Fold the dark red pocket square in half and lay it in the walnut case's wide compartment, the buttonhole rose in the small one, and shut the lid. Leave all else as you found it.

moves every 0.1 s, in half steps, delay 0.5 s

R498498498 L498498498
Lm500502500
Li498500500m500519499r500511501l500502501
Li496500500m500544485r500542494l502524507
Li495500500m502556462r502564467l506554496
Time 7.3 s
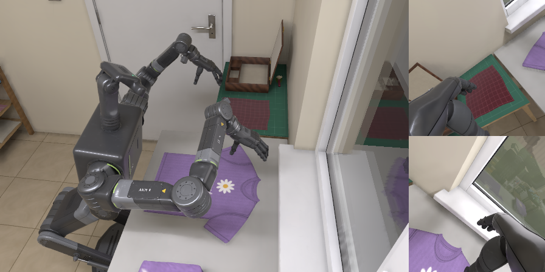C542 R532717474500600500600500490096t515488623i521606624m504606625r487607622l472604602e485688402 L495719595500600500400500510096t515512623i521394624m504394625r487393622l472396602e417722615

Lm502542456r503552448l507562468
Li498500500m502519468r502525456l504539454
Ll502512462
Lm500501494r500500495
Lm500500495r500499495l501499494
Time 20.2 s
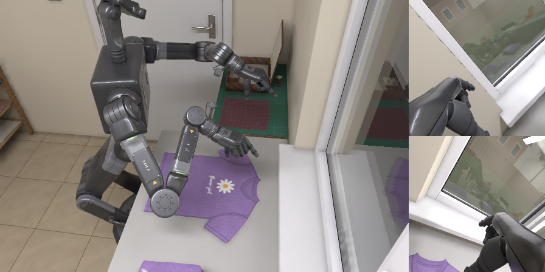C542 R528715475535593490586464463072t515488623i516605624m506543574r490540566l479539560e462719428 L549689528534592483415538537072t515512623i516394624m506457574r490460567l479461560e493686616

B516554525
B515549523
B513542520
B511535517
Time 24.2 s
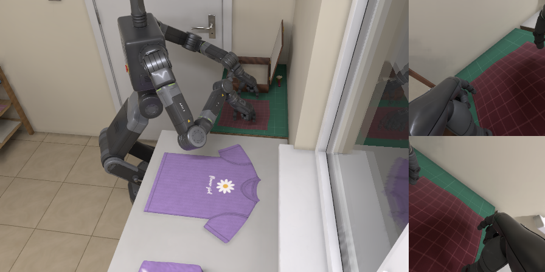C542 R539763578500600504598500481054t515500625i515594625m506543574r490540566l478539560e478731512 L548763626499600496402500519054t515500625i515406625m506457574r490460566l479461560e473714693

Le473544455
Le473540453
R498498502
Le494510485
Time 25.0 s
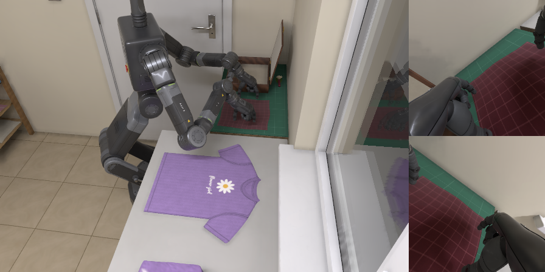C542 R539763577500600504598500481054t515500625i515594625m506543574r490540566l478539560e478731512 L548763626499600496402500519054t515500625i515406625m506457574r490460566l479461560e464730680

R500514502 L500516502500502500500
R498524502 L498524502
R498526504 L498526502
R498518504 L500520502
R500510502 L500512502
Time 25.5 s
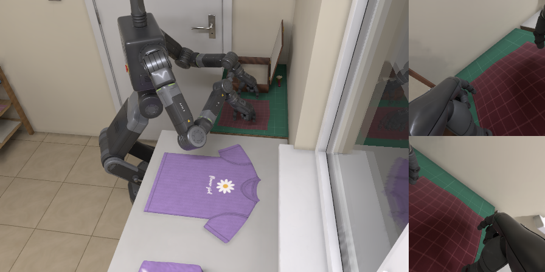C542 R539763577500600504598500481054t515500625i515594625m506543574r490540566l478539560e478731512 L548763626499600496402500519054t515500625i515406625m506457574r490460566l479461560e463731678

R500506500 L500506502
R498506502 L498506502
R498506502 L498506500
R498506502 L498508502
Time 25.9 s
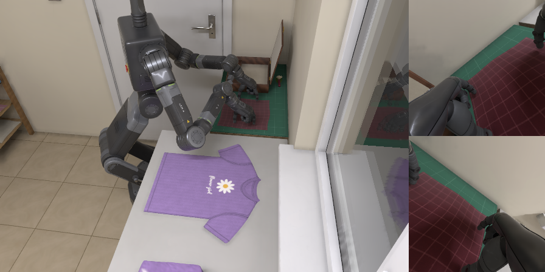C542 R539767578500600504598500481054t515500625i515594625m506543574r490540566l478539560e477732512 L549767626499600497402500520054t515500625i515406625m506457574r490460566l479461560e462732678

hold
L498508502
Rt501499499
hold
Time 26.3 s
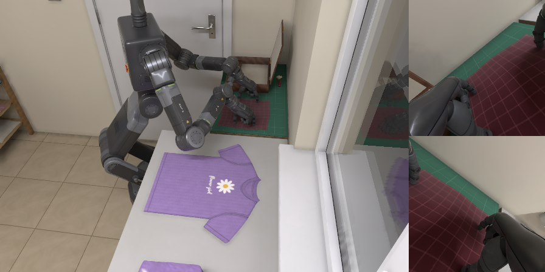C542 R539769578501600504598500481054t515500625i515594625m506543574r490540566l478539560e476733512 L549769626499600497402500520054t515500625i515406625m506457574r490460566l479461560e461732678

Lt501500499
Rt501499500
hold
Rt501508500i500493500 Lt501494500i500506500
Rt501514500i500488500 Lt501489501i500512500
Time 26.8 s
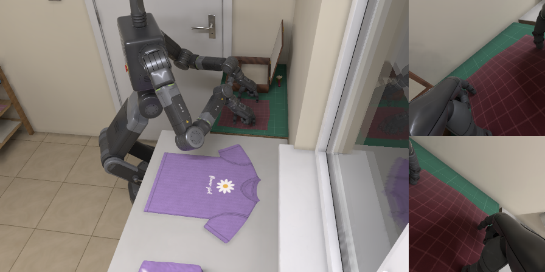C542 R539769578500600504598500481055t515500624i515595625m506543574r490540566l478539560e476733512 L549769626499600497402500520054t514501625i515406625m506457574r490460566l479461560e462732677

Ri500487500 Lt501485501i500513500
Rt500502501i500486501 Lt501498501i501514501
Ri500486501 Li501514500
Ri500487500 Lt501498500i501502500
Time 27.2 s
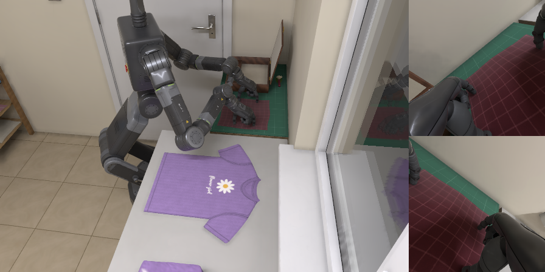C542 R539769578501600504598500481055t515500624i515595625m506543574r490540566l478539560e476733512 L549769626500600496402500520055t514501624i515406625m506457574r490460566l479461560e461733677

R496508502 Lt501480500i501517499m500500499r500500498l500500498
R494508501t500499500 L496508504t502462495i503532494m500500497r500500497
Ri500488500 L496506504t504449489i505545487l501500497
R496506502i500488500 Lt505450485i505537485m500500497r500500497l501499497
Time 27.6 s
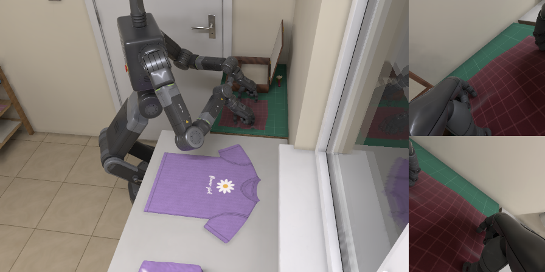C542 R539769578501600504598500481044t515505624i515585625m506543574r490540566l478539560e476733512 L549769626500600496402500520047t514498624i515414625m506457574r490460566l479461560e461733677

Ri500487500 Lt504465485i504524488m500500497r500500497
Rt501500500i501490499 Lt503477489i502518491m500500497r500500497l501500498
R498498502500500500500t501519499i503479494m500500499r500500498l501500499 Lt499514506i496482508m500500504r500500504l500501504
R498498502t502538495i506464486m500500497r500500497l501500497 Lt501509505i497487507
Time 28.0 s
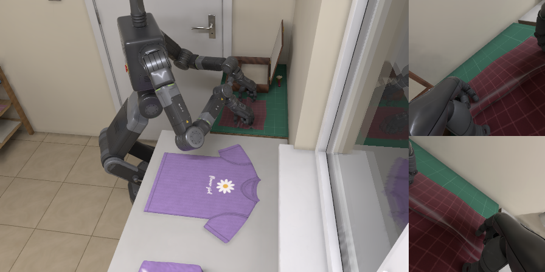C542 R540769578501600504598500481040t515505625i515577625m506543574r490540566l478539560e476733512 L548769626499600497402500520023t514485624i517437623m506457572r490460564l478461558e462732677

Rt504548488i508460479 Lt502503502i498493503l500500503
Rt504539485i506470483m500500497r500500497l501500497 Lt503484494i503517493m500500499r500499499l500499499
Rt503529487i504479489m500500497r500500497l501500498 Lt505468483i506531482m500500497r500500497l501500497
Ri504479489m500500497l501500498 Lt505468482i506530482l501500497
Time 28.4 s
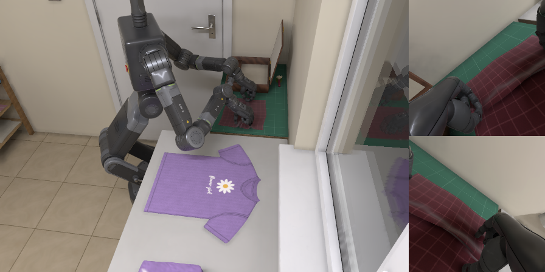C542 R540769578502600504598499481039t515503625i514572626m506543574r490540566l478539560e476733512 L549770626499600497402500520000t514459620i518452619m506457569r490460561l479460555e461733677

Rt504533485i505478487m500500497r500500497l500500498 Lt504475488i503522488m500500497r500500497
Ri505477486m500500497l500500498 Lt504482492i502517492m500500497r500500497l500500498
Rt503532486i504479489m500500497r500501497l500500498 Lt505487495i502512495m500500497l500500498
Rt502526490i503484493m500500497r500501497l500501498 Lt504490497i501509497m500500497r500500497l500500498
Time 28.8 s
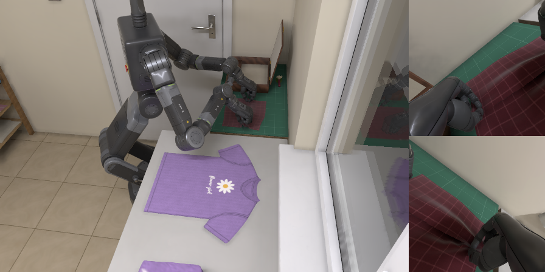C542 R540769578502600504598499481000t516531622i519542617m506543571r490540563l479539556e476733512 L549770626499600497402500520000t515458621i518449622m506457573r490460565l479460558e461733678

R500498502t501525492i502488494m500500497l500501498 L500500502t503491498m500500497l500499498
R500496502t502525493i502490495m500501498r500501498 Li499508497m500500497r500499497l500499498
R500494500t503525493i502491495l500501499 L498498502m500500497l500499498
R500494502t504523494i502491495m500502499r500501499 L498496502m500499498r500499498l500499498
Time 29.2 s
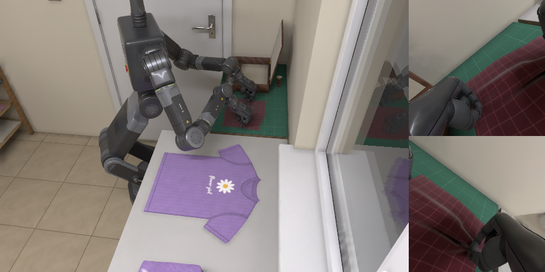C542 R540769578502600504598499481000t516527624i519539619m506543567r490540560l479539554e476733512 L549770626499600497402500520000t513457621i518449622m506457569r490460561l479461555e461733677

R500492502t504520495i501492496r499502499l500501499 L500494502m500499498
R498486502 L500484502t503491497r499499499l500499499
R498470500i501492496 L498468502m500499499
R500458500t505515496i501492496 L498454502r500499499
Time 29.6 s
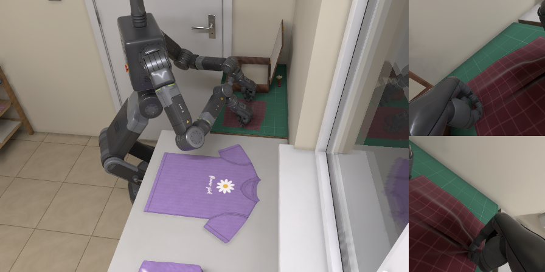C542 R540768578502600504598499481000t513528624i519539621m506544563r490541557l478540552e476733512 L549769626499600497402500520000t514457622i518448623m506457565r490460558l479460553e461733677

R500452502t505514496 L500450500t502504502i499494502m500501505r500500504l501501504
R498468502i501493496 L500464500t501500501i499498502m500502512r500501510l501503509
R498484502 Lt501499501
Lt501497501i500503501l500501505
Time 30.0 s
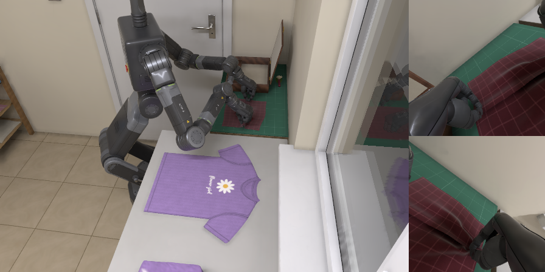C542 R540766578502600504598499481000t511533624i519540621m506545563r490543556l478542551e477732512 L549767626499600497402500520000t513458623i517448623m506455563r490459557l478459551e462732678

R500498502t505513496 Lt501500500
Lt501493498i501508498m500499499r500500499l500500499
R498498502 Lt501486495i502514495m500500497r500500497l501500497
Lt502483494i503516493
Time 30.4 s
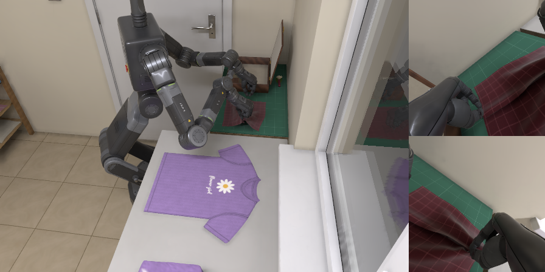C542 R540759578502600504598499481000t511533624i519540622m506546563r490543556l478542551e479731513 L549759626499600497402500520000t514459624i516445625m506457571r490459563l479461557e464730678

Lt501493498i501506498m500500497r500500497l501499497
Lt501496499i501504499m500500497r500500497l501500497
Li501504499m500500497l500500498
Lt501496498m500500497r500499498l500499498
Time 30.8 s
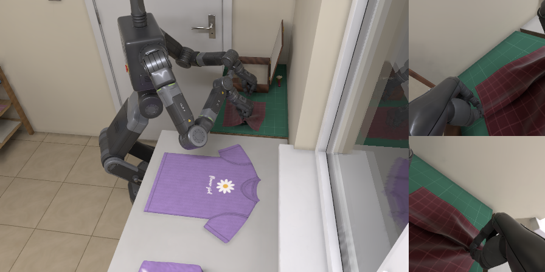C542 R540759578502600504598499481000t511533624i518541622m506546563r490543556l478542551e479731513 L549759626499600497402500520000t515459624i516448626m506456574r490459566l478461559e464730678

Lt501496498i501504498l500499500
Lm500499500r500499500
Lt500496498i500502499m500500501r500500501l500500501
Lt500497499i500499500m500500503r500501502l500500502
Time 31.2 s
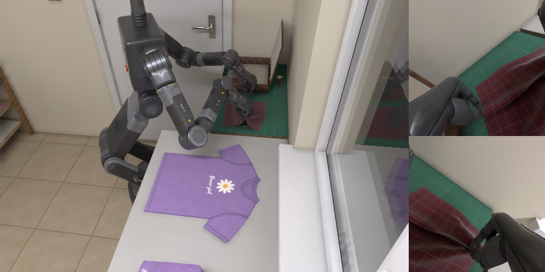C542 R540759578502600504598499481000t511533624i518541622m506546563r490543556l478542551e479731513 L549759626499600497402500520000t515458625i517447626m506457570r490459562l479461555e464730678

Lt500497499m500500503r500501503l500501503
Li500499500m500500503
Lm500500502r500500502
hold
Lm500500501
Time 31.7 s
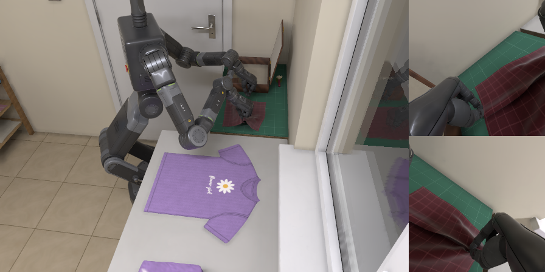C542 R540759578502600504598499481000t511533624i518541622m506546563r490543556l478542551e479731513 L549759626499600497402500520000t515460624i517450625m506456568r490459561l479460555e464730678

hold
hold
hold
hold
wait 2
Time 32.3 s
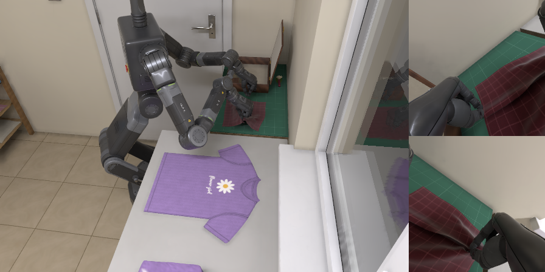C542 R540759578502600504598499481000t511534624i518541622m506546563r490543556l478542551e479731513 L549759626499600497402500520000t514461624i518450625m506456573r490459564l479461558e464730678

Lt500497499
Li500498500
hold
hold
Li500499500
hold
hold
hold
hold
hold
hold
hold
hold
Li500498500
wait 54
Lt500497498
hold
hold
Lt500495498i500500499m500500498r500500499l500500499
R498502500t505511497i501494498m500499501l500500501 L498500500t500496499i500498500
R494514495t505501499i499509502m500499504r500499503l500500502 L494508495t500507501i499488502m500500499l501500500
R493526491500500502500t504488501i497528505m500498507r500499504l501498507 L493516491t500522501i498472503m500500502r500500502l501500502
R493528491t504481501i497533504m500500506r500498508l501498504 L493520491498500500500t500527500i498473501m500500503
R493524493t502482501i497531501m500500506r500499504l500499503 L493516493i498475499
Ri499516499m500501504l500500502 L494508497t500510499r500500501l500500501
Rt500496500m500500502r500500502 Lt501502500i500494498
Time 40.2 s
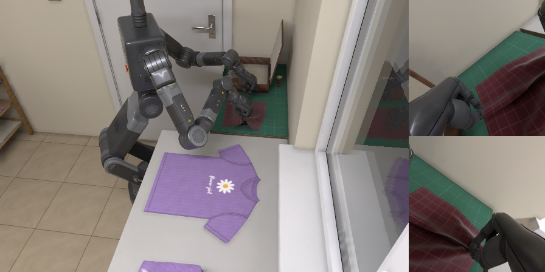C542 R540759578502600504598499481000t511533624i518541622m506545563r490543556l478542551e479731513 L549760626499600497402500520000t514461623i518450625m506456571r490460564l478461557e464730678

Rt500499500m500499503 Li500500499
Rm500499502l501500502
Rr500500502 Lt500499500
hold
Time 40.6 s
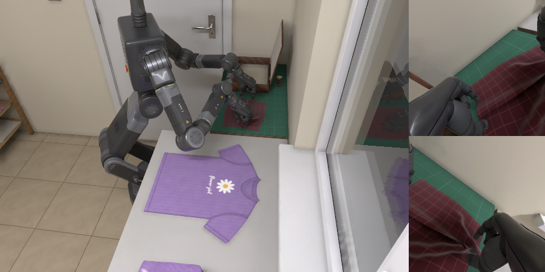C542 R539765576501600504598500481026t515518625i516572626m506544570r490541563l478540556e476732511 L548763624499600496402500520030t514485624i516425628m506456574r490460565l479461559e462732677

Rl500499501 Lt500499500i500501500
hold
hold
hold
hold
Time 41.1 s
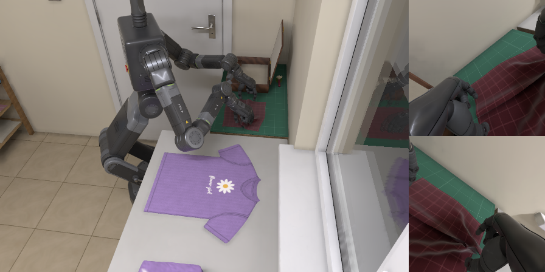C542 R539765576501600504598500481033t515514624i515579625m506543574r490541565l479540559e476732511 L547764624499600496402500520034t515487624i515419626m506456574r490460566l479461560e462732677

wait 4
R498498504 L500498500
R496496504
Lt500499500
hold
hold
R500500502t500504500i500497500 L500502502t500498501i500503500
R500506504502500500500t500505500i500495500 L500512500t500495500i500505499
R499510506t500501500i500499500 L498520500498498500500t501486498i501514498m500500498r500500498l500500498
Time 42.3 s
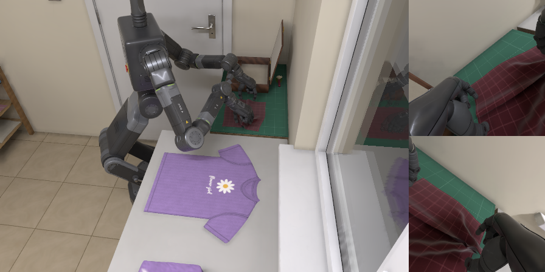C542 R538765576501600504598500481033t515514624i515579625m506543574r490541566l478539560e476732511 L548764624499600496402500520033t515487624i515420626m506456574r490460566l479461560e462732677

R499512506504502500500t501512498i501488498m500500499r500500499l501500499 L496524500t500496499i500504499m500500501r500501500l500500499
R501512506t500502500i500498500m500501500r500499500l501500500 L498522500498500502500t500503500i500496500m500500501r500500501l500500501
R500510504t501510499i501490499m500500499r500500499l501500499 L498516500498500502500i499492501r500500501l500500501
R500506502t499496501i499504501m500500501r500500501l500500501 L498506500498500500500
R498504502 L498506502
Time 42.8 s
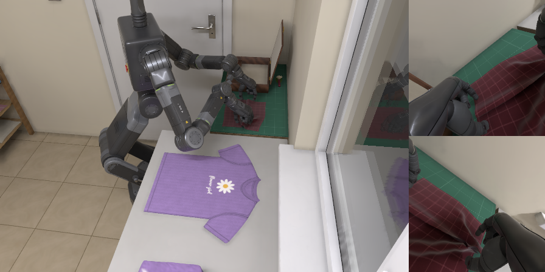C542 R538766576501600505598500481028t515517625i515576625m506543574r490541566l478539560e475732511 L548765624499600496402500520028t515483624i515424625m506456574r490460566l479461560e462732677

R500504502 L498506502t500503501i499496501
R500506502
Rl500500499 Lt500504501i499495501
Ri500502500 Li500495501
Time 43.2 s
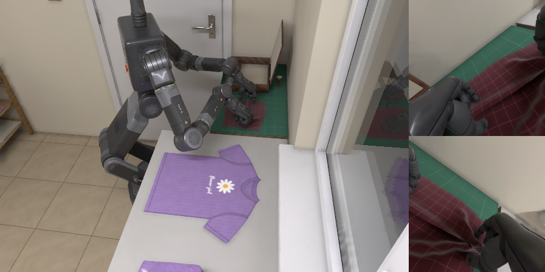C542 R538769577500600506598501480018t516524624i516569625m506544574r490540565l479539559e474733511 L548769623498600494402500519025t515481624i515426625m506456574r490460566l479461560e461733676

R500506500t500498500 Lt501505500
Ri500503501 Lt501506500i500495500
Li500494500
hold
Rt500498500i499504500 L500506502
Li500495500
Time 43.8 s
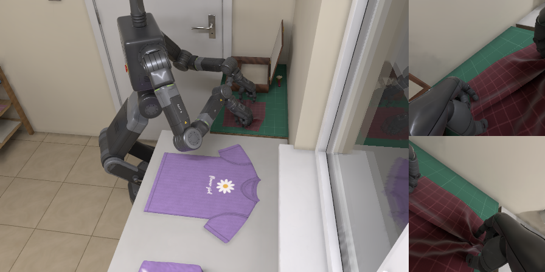C542 R538769577501600507598501480023t515520624i515573625m506543574r490540566l478539560e474733511 L547769623499600494402500519026t514481624i515424626m506456574r490460566l478461560e461733676

Rt500503500i499498500 Lt500498500i500501500
Rt500509500i500491500 Lt500491500i500508500
Rt500511500i500489500 Lt500488500i500511500
R498506500t501512500i501489500 Lt500488500i500512500
R496506502t501510498i502487497m500500499r500500499 Lt500489500i500501500
Rt503525491i505470489m500500497r500500497l501501498 Lt501492498i502513497m500500499
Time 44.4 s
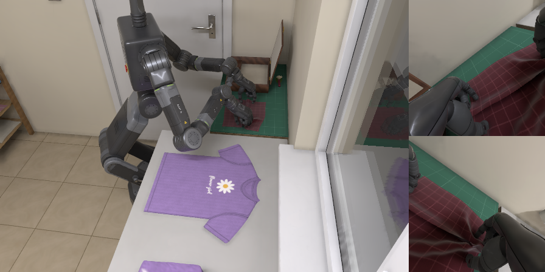C542 R539769577501600507598500480023t515520624i515573625m506543574r490540566l478539559e474733511 L547769623499600494402500519030t515484624i515423625m506456574r490460566l478461560e461734676

Rt504537481i508457478 Lt502477492i504530490m500500497r500500497l500500498
Rt504533482i507467480m500500497r500500497l501501497 Lt504464482i507544480l501500497
Rt504530484i506471483m500500497r500500497 Lt504467483i507536481m500500497r500500497
Rt504528485i506473484m500500497l501500498 Li506528484m500500497r500500497l501499497
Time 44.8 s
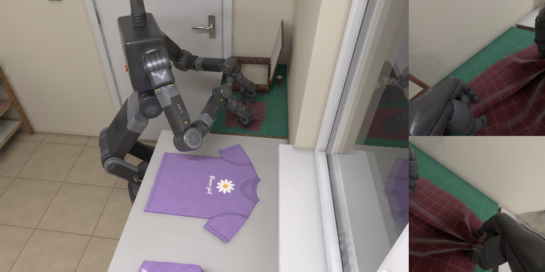C542 R539769577502600507598499480011t515530624i515568626m506543574r490540566l478539559e474733511 L548769623499600493402501519016t515474624i514428626m506456574r490460566l478461560e461733676

R498502500t503525488i505475487m500500497r500500497l500500498 L498502502t504471484m500500497r500500497
R498504500t502520491i504479490m500500497l500500498 L498504502t504470483i506530482m500500497r500500497l500500498
Rt502515495i503484494m500500497r500501497l500500498 Lt504471484i506528484m500500497r500500497l500500498
Rt501510497i502489496m500500497r500501497l500501498 L500506504t503475488i505524487m500500497l500500498
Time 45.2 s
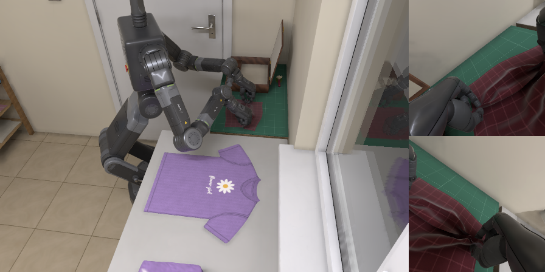C542 R539770577501600506598500480000t516540622i517553622m506544571r490540563l479540557e474733511 L547770623499600494402500519000t516460621i517446621m506456572r490460563l479461557e461734676

Rt500506498i500493498m500500497l500501498 Lt502480492i504520491m500500497r500499497l500499498
Rt499504499i499495499m500500497r500501498l500501498 Lt501486495i502513495m500500497l500499498
Rt499502500i499497500m500501498l500501499 Lt500491498i501509498m500500497
Rt500500501i500499500m500501500r500501500 Lt500494499i501505499m500499498r499499499l500499499
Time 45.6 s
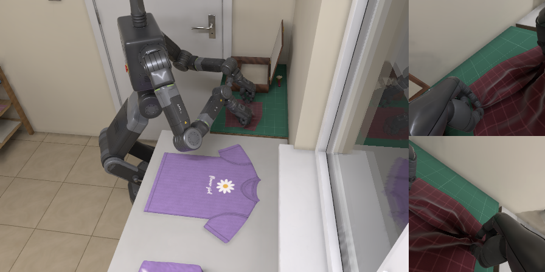C542 R539769577501600506598500480000t516540622i517553623m506544567r490540560l479540554e474733511 L547769623499600494402500519000t516460621i517447622m506456568r490460560l479460555e461734676

Ri499500500m500500503r500500502l501500502 Lt500496500i501503500l500499499
Rt500499500i500501500m500499504r500500503l501499503 L498508504t499498500i500501500r499498500l500499500
Rm500499504r500499503l501499503 Lt499499500i499500501m500500502r500499501l500500501
Rt500498501i500501501m500500504r500499503l500499503 Lt499500500i499499501m500501503r500500502l501501502
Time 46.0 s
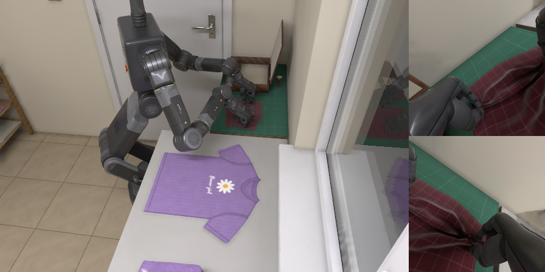C542 R539769577501600507598500480000t516539623i517553624m506544564r490541557l478541552e474733511 L548769623499600493402500519000t516461622i517447623m507456564r490459557l479459552e461734676

Ri500500501m500500504r500499503 Lt499499500m500501505r500501503l501502503
R498506502t500503499i500496499m500500502 L498508504t500494498i501505498r500501503
R498504502t500509497i501491497m500500499r500501499l500500499 L498506504t501489496i502509496m500500501r500500501l500500501
Rt501512496i502488495m500500497r500500497l500501498 Lt501487496i502511496m500499497r500499498l500499498
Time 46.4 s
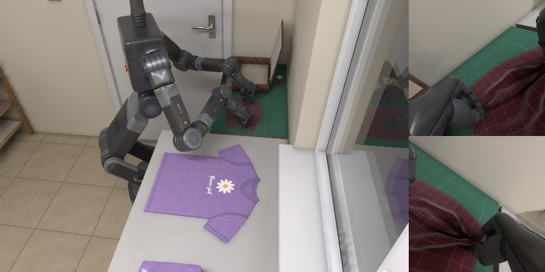C542 R539769577501600507598500480000t516539623i516554624m506544566r490542559l479541554e474733511 L548769623499600493402500519000t516461624i517447624m507455563r490458557l478458551e461734676

R498502500m500500497r500500497 L498502504m500500497
R498498500m500500497r500500497l501501498 L498500504m500500497r500499497
R498494502m500500497r500501497l500501498 L498496504m500499498l500499498
R498480502m500500497 L498482504t501487495i502512495m500499498r500499498
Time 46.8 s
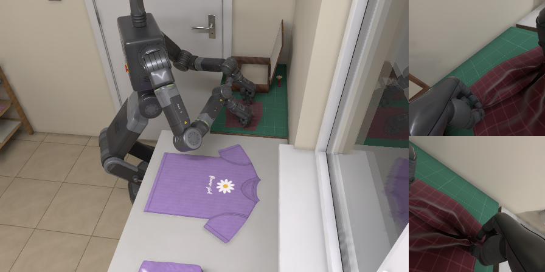C542 R539769577501600507598500480000t516539623i516553625m506543570r490540562l478540556e474733511 L548769623499600494402500519000t516461624i517447624m507456568r490459560l479460554e461733676

R500462502l500501498 L500462502
R500452502m500501498r499501499 L500450500
R500452502r499501499 L500452500
R500466502 L500466500
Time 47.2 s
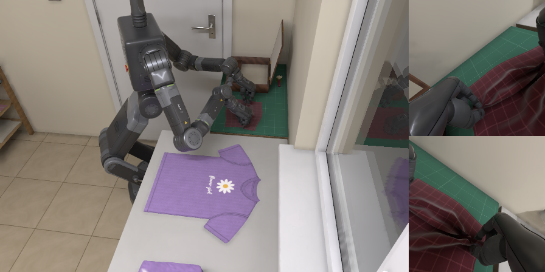C542 R538769577500600506598501480000t516539624i517553625m507544567r490541559l479541553e474733511 L547769623499600494402500519000t516461624i517447625m507456565r490458557l478459552e461734676

Rr500501499
R498496502
L498498502
Rm500500499
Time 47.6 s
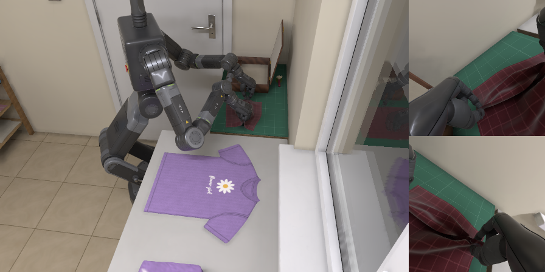C542 R538762577501600506598501480000t516539624i517553624m507544564r490542557l478542551e476732512 L547762623498600494402500519000t516461624i517447625m507455563r490457556l478458551e462732676

hold
hold
hold
hold
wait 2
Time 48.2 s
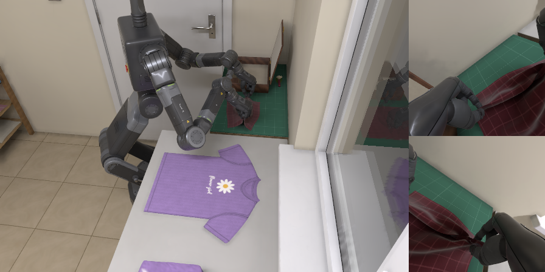C542 R538759577500600506598501480000t516539624i517553624m507545563r490543556l478542551e477732512 L547759623498600494402500519000t516461624i517447625m507455563r490457556l478458551e463731677

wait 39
R504470504499496494500 L501470506498500496500
R507440507497494490500 L505442511497500492500
R509422509498492486500 L508422515495500487500
R509416511496492485500e538482504 L510416517495500487500
R511412511496490483500e544478507 L510412519495502487500
R511412511496490483500e543480511 L508414517493502487500e520468532
R511414513496492485500e542480517 L508414519493500487500e524460541
